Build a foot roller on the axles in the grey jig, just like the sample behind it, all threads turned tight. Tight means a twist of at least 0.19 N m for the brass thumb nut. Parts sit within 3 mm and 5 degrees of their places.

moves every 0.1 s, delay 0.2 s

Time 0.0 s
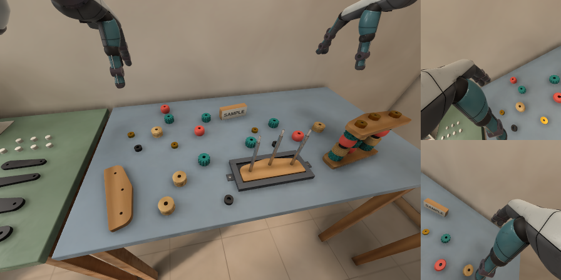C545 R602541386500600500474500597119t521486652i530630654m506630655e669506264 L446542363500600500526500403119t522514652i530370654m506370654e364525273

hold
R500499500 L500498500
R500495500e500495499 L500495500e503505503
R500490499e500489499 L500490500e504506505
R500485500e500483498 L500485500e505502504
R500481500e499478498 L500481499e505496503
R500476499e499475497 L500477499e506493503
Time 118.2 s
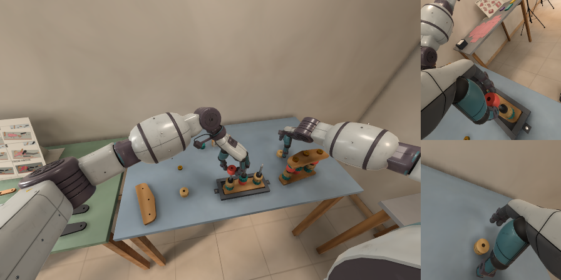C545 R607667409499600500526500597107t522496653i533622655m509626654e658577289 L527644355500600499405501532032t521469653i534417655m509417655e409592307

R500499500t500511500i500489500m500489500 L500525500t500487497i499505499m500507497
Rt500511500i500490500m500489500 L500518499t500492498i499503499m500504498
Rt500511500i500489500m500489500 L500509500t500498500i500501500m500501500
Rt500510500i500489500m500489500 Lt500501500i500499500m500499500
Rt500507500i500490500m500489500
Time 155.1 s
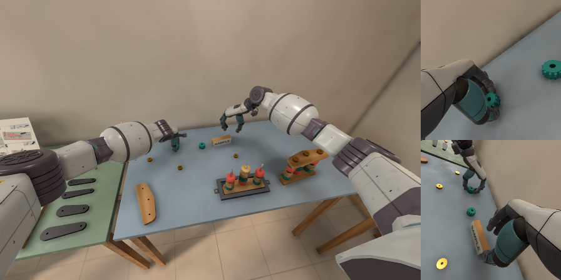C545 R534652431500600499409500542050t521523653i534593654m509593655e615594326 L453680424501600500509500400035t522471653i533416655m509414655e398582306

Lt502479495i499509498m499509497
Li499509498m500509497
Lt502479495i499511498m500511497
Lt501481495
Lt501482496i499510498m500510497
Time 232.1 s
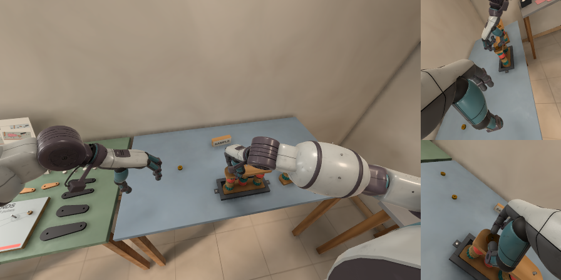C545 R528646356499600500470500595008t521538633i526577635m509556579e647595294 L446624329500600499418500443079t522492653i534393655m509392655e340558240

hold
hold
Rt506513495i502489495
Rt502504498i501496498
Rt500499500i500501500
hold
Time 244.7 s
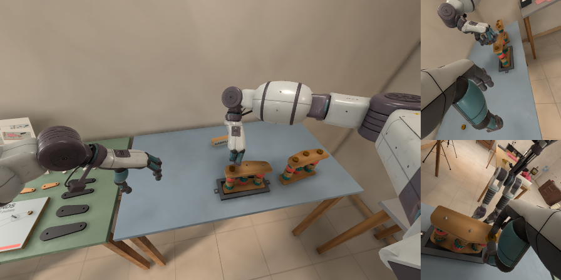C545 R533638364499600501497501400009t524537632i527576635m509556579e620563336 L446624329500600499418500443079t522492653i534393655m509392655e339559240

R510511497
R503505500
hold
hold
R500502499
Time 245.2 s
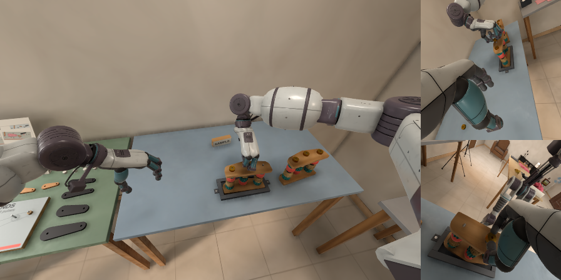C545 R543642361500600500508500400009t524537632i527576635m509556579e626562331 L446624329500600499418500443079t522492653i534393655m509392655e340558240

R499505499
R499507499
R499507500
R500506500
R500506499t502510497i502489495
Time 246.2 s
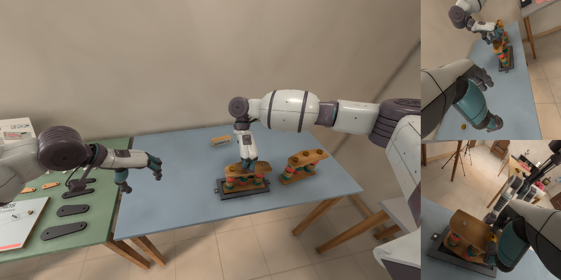C545 R542645361500600500508500400009t524537632i527576634m509556579e625564332 L446624329500600499418500443079t522492653i534393655m509392655e340559240

R501500499
R501495499
R501494500
R500494500
Rt502511496i502488495
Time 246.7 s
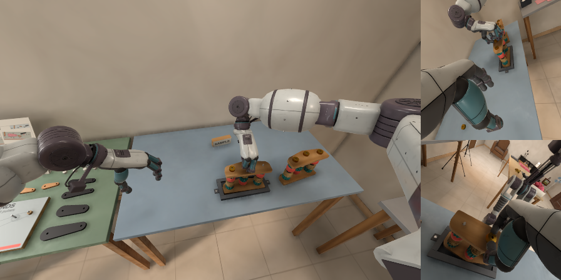C545 R542644360500600500508500400009t524537633i527576635m509556579e626564331 L446624329500600499418500443079t522492653i534393655m509392655e340559240

hold
Ri502489495
Rt502510496
Rt501510497i502490495
R500501502
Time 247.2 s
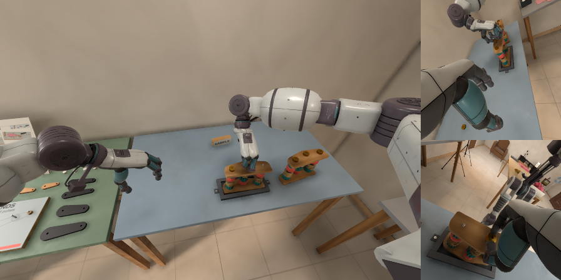C545 R542643361500600500508500400009t524537633i526576635m509556579e626563331 L446624329500600499418500443079t522492653i534393655m509392655e340558240

R501502503
R501504502
R500506500
R499507500
R500506500
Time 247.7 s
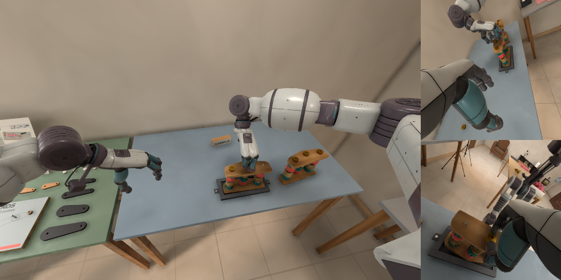C545 R542644361500600500508500400009t524536633i527576635m509556579e626564331 L446624329500600499418500443079t522492653i534393655m509392655e340558240

R500503500
hold
hold
R500502502500523500500t501509497i501492497e513498492
R499502503500548500500t500503499i500497499
R501502503500558500500t500499500i500500501e538496470
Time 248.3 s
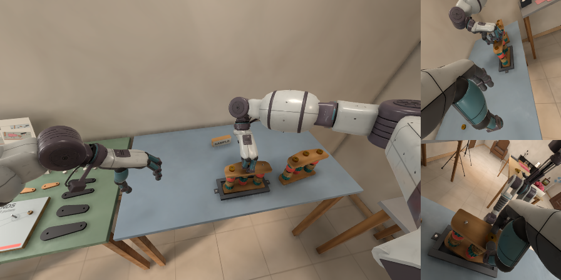C545 R542646361500600500508500400010t524536633i527576634m509556579e625565332 L446624329500600499418500443079t522492653i534393655m509392655e340559240

R502501503500559501500t500500501i500499500
R502501503501560501500t500501500i500499500
R503501502501559501500t500501500e541488458
R503500502501552502500
R503500502501545502500
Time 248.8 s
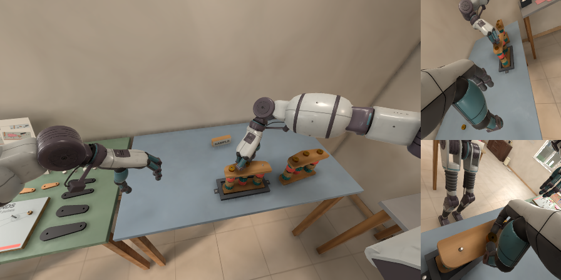C545 R542646362502600499422501438011t524535634i526577635m509556579e643562316 L446624329500600499418500443079t522492653i534393655m509392655e339558240

R503501501501541502500
R502500500501536502500t501502499
R502500500501531501500i501497499
R503500500500529501500
R502500500500529501500
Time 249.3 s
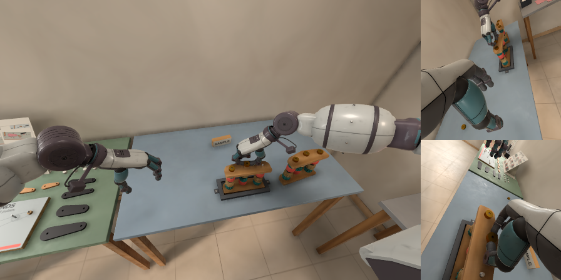C545 R543646363501600499401501515011t524535634i526578635m509556579e656556301 L446624329500600499418500443079t522492653i534393655m509392655e340558240

R502501499501529501500e507503487
R502500499501529500500i500496499e506509488
R502500499501529500500t500503499e504513490
R502501499501529500500
R502500498501532500500
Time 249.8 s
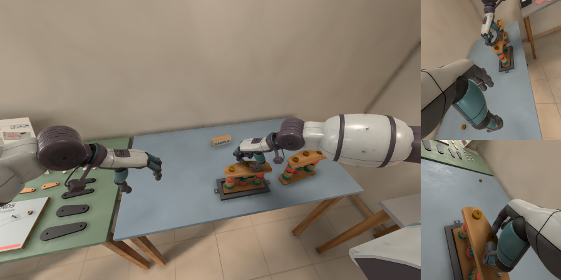C545 R544646363500600499422501563011t524535633i527577635m509556579e660557294 L446624329500600499418500443079t522492653i534393655m509392655e340558240

R502500498501536500500i501496498
R501500498501539500500
R501500498501544499500i501495498
R501500498500549499500t501503499
R500500498500539499500e474528525
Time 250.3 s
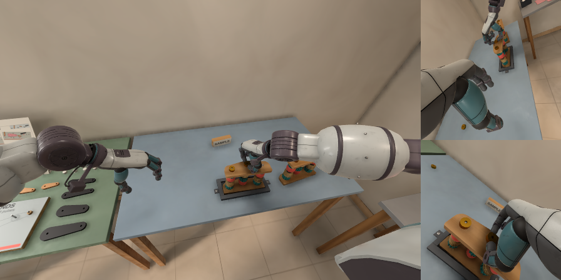C545 R545646362499600499473501596011t524535633i527577635m509556579e658565295 L446624329500600499418500443079t522492653i534393655m509392655e340558240

R500500499501519498500
hold
R500500499500501499500
Rt501504498
R500500500
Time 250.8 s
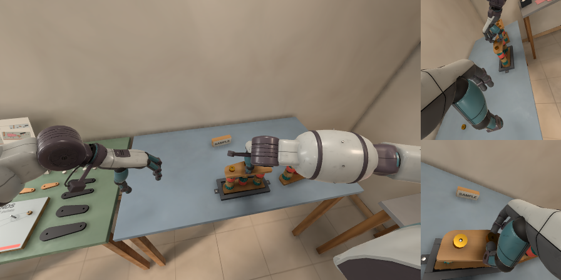C545 R545646362499600500524500597011t524535633i527577635m509556579e650575303 L446624329500600499418500443079t522492653i534393655m509392655e340558240

R500499500t501501499i500498498
R499497499t501498499i500501498
R498495500500491500500t501497499i500501498
R498495501500470500500t501496500i500501499
R500496501500455500500t500497500i500501499
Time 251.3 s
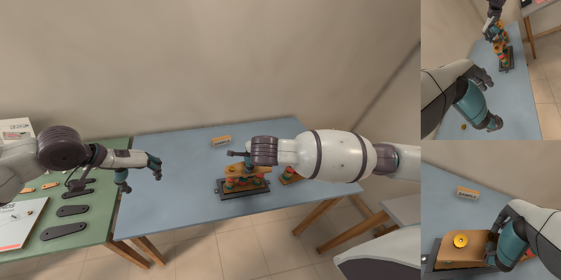C545 R545645362500600500524500597012t525535633i526578634m509556579e649575304 L446624329500600499418500443079t522492653i534393655m509392655e340558240

R501497500500455501500t499499501i499503501m500500501
R501497501500460502500t499501501i499504502m500499505
R500499501500463501500m500498509
R500499502500466501500m500498509
R499500501499469502500i500501500m500500507
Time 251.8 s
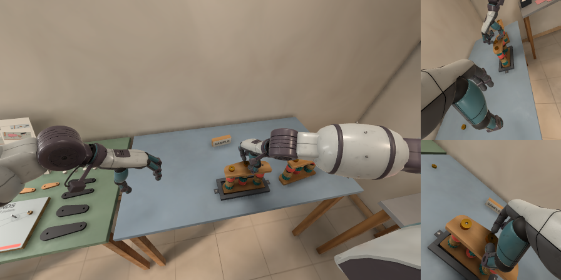C545 R544644362501600499459501591016t525532633i526581634m509556580e659563294 L446624329500600499418500443079t522492653i534393655m509392655e339558240

R500499501499471502500i500501500m500500505e501488502
R500499501500471501500t500501499m500500504
R500499502500471501500
R499501501499471500500
R499500501499471500500
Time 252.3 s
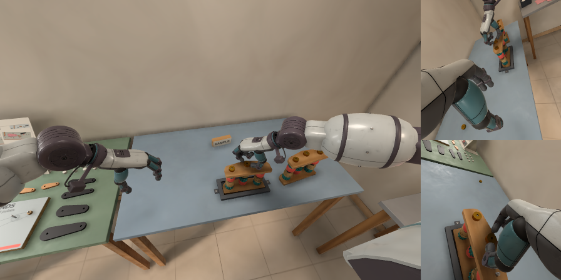C545 R544643362501600500416501554016t524533634i526583635m509554591e660557293 L446624329500600499418500443079t522492653i534393655m509392655e340558240

R498500501499470501500
R499500500499466501500
R499500500500461500500e481510525
R498500499500457499500
R498500500499450499500
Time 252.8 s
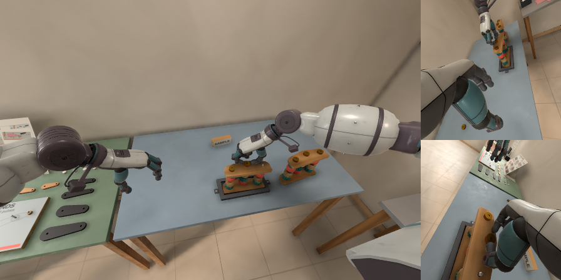C545 R544643363500600500400500500015t524533633i526583635m509554592e656561300 L446624329500600499418500443079t522492653i534393655m509392655e340558240

R498501499499444499500e461516541
R498501499499442499500
R498501499499441498500t500502500i500498500
R499504498499441498500t500505500i501495500e457508537
R500504498500446498500e463502530
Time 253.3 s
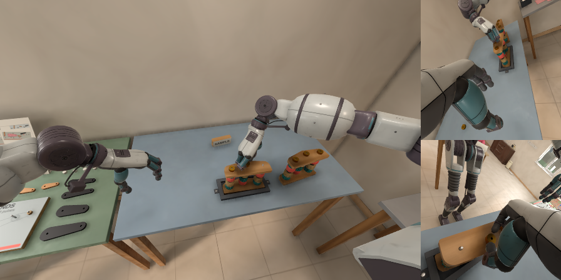C545 R543644362499600501440500420015t524533633i526583635m509554593e640568318 L446624329500600499418500443079t522492653i534393655m509392655e340558240

R500502499500467497500t500504499i500497499m500500499
R500501500500494497500t500509496i501493496m500500497
R501502500500525498500t501515494i502487493m500499496
R501501501500547500500m500500496
R502501501500557500500i502487495m500500496e538494469
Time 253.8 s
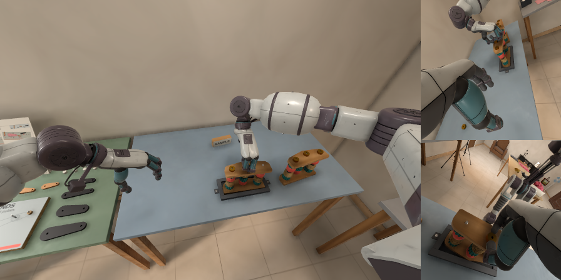C545 R543645362500600500506500400008t525538632i526579634m509554591e627570329 L446624329500600499418500443079t522492653i534393655m509392655e340558240

R502501501500559500500t502513495i502488495m500500496
R502501501500560501500t502511496i502489496m500500496
R502501500500558501500t502510496i501491496m500500496e542485458
R502501500500552501500t502508497i501492497m500500496
R502501500501546502500t502507497i501493498m500500496
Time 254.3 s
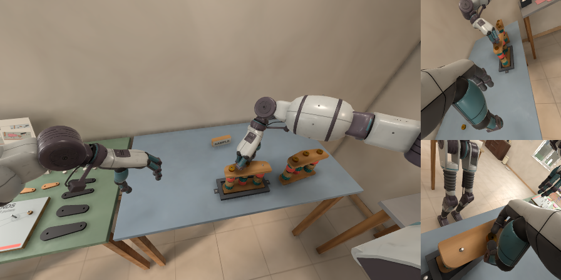C545 R543645363502600499420501440007t524539632i526578634m509554585e644567314 L446624329500600499418500443079t522492653i534393655m509392655e340559240

R501501500501541502500t502506498i501495498m500501497
R501501499501536501500t502505498
R501501499501532501500m500502499
R501501499501531501500t501504499i500496499m500501499e510499483
R501501499501530500500e508507484
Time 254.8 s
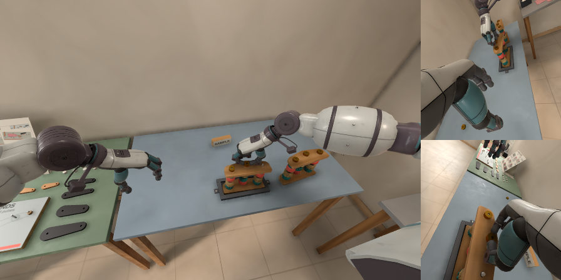C545 R544645363501600499401501517008t524538632i526578634m509555580e657560299 L446624329500600499418500443079t522492653i534393655m509392655e339558240

R500501499501531500500e506512486
R500501499501531500500e503514489
R501501499501531500500
R501501500501533500500i501497499
R500501499501537500500t502503499
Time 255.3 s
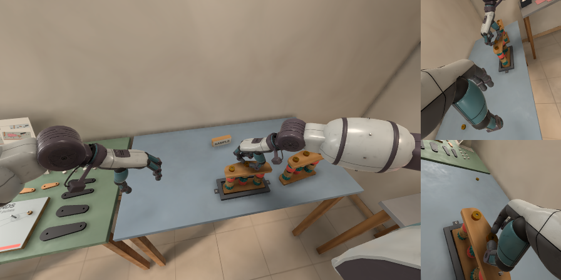C545 R544645362500600499426501567009t524538632i526578635m509556579e660563291 L446624329500600499418500443079t522492653i534393655m509392655e339558240

R500501499501539500500
R500501500501543500500i500497499
R500501499501549499500t501505499i500496499
R500500499501543499500t500503499i500498499
R500500500501524498500t500501500i501500500
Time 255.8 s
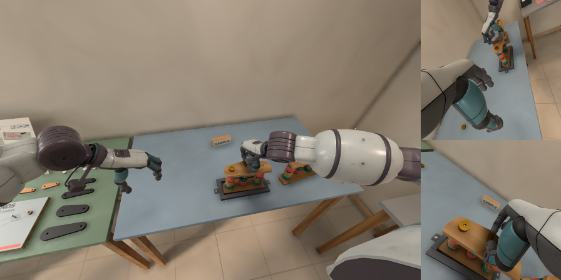C545 R544645362499600499485501599009t524538632i527578635m509556579e656574294 L446624329500600499418500443079t522492653i534393655m509392655e339558240

R500499501500498498500t500499500i500501500
R500498501500471499500i500501500e519470489
R501496502500455499500t501499500i500501500
R501496501501454500500t500499500i500502500
R500498502500459501500t500497500i500503500m500500501
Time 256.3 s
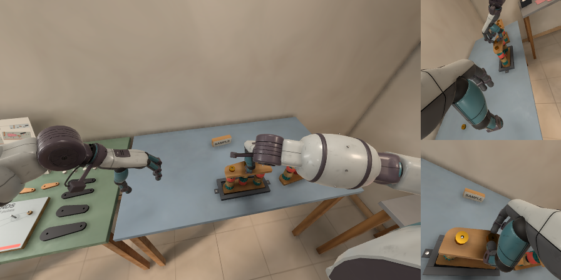C545 R544645362500600499505501600011t524537633i526580635m509556579e653579296 L446624329500600499418500443079t522492653i534393655m509392655e340558240

R499499502500462502500i499503500m500499506
R499499502500465502500m500498509
R500499501500468501500m500498509
R500499501499469501500t500500501m500500507
R499499501499469501500m500501505
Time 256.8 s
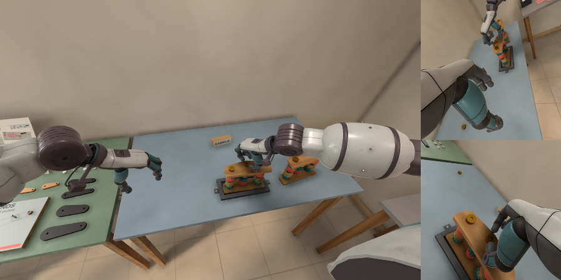C545 R544644362501600500436501577015t524534633i526583635m509554584e661565290 L446624329500600499418500443079t522492653i534393655m509392655e340558240

R499499501500469501500
R499499501500469501500m500500502
R499499501499469501500
R498499501499466500500
R498500500499461500500e481515524
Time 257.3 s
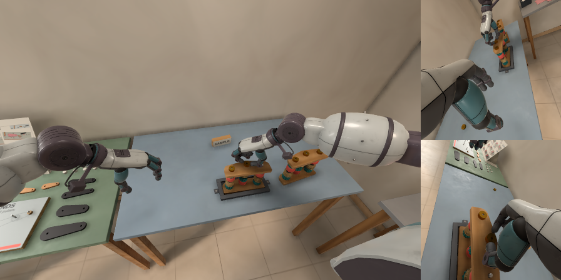C545 R544644363501600500405500530015t524534633i526583635m509554592e659565293 L446624329500600499418500443079t522492653i534393655m509392655e340558240

R498500500499457500500
R498500500499451499500
R498500499500445499500
R498500499500441499500e457517542
R498501499499441499500t500501500
